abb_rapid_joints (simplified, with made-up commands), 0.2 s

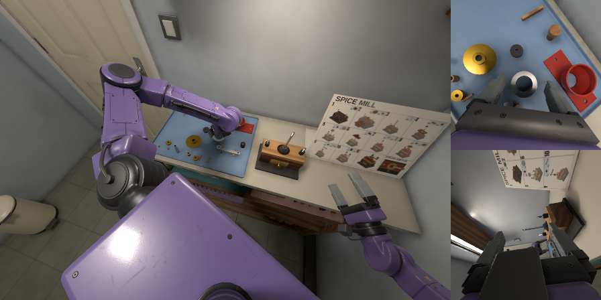R joints 102 71 39 124 96 -41 -93, 490 -147 179, 67 74 0, 0 0 -100, 94. L joints 110 66 46 120 -92 -98 -21, 450 377 77, 18 47 -86, 93 -37 0, 80. Torso joints 812. Base. Head 40 58. Camera 103 44 663, 41 34 -85, 64 -77 0
T_ROB_R: MoveAbsJ [102.0,71.3,39.0,124.0,95.9,-41.3,-92.8], v10, fine, tool0;
T_ROB_R: g_MoveTo 94.0;
T_ROB_L: MoveAbsJ [110.0,65.7,46.4,120.4,-91.5,-98.3,-21.1], v10, fine, tool0;
T_ROB_L: g_MoveTo 80.5;
Set_torso [811.7];
Set_base [0.0,0.0,0.0];
Set_head [39.9,57.9];

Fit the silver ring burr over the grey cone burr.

T_ROB_R: MoveAbsJ [101.9,71.2,39.0,123.9,95.9,-41.3,-92.7], v10, fine, tool0;
T_ROB_L: MoveAbsJ [107.5,64.2,45.5,118.8,-94.4,-95.3,-20.7], v80, fine, tool0;
